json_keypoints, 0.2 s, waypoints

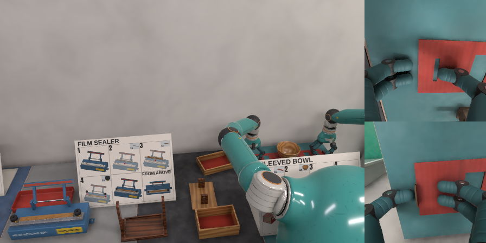R 623 -252 1, -2 5 -100, -2 100 5, 33, tips 0 -26 130, 12 25 131, -12 25 131. L 616 118 0, 0 -5 -100, 2 -100 5, 34, tips 0 26 129, 12 -25 130, -12 -25 130. Base. Camera -650 520 1094, 84 -4 -55, -6 -100 -3
{"right": {"points": [625.5, -258.8, 121.0, 624.1, -279.1, -0.2, 622.8, -225.8, 2.6], "thumb": [0.0, -25.7, 129.5], "index": [11.5, 24.7, 130.6], "middle": [-11.5, 24.9, 130.9]}, "left": {"points": [616.8, 124.6, 120.2, 616.9, 91.5, 1.7, 615.7, 145.0, -1.1], "thumb": [0.0, 26.1, 129.4], "index": [11.5, -24.6, 130.3], "middle": [-11.5, -24.8, 130.3]}, "base": [0.0, 0.0, 0.000]}

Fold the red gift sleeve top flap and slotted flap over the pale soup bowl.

{"right": {"points": [625.7, -256.3, 119.5, 624.2, -276.5, -1.7, 623.0, -223.5, 1.1], "thumb": [0.0, -26.0, 129.5], "index": [11.5, 24.9, 130.6], "middle": [-11.5, 24.8, 131.0]}, "left": {"points": [617.0, 124.6, 118.3, 616.8, 90.9, 0.0, 615.6, 145.1, -3.0], "thumb": [0.0, 26.0, 129.4], "index": [11.5, -25.3, 131.3], "middle": [-11.5, -24.7, 130.6]}, "base": [0.0, 0.2, 0.000]}
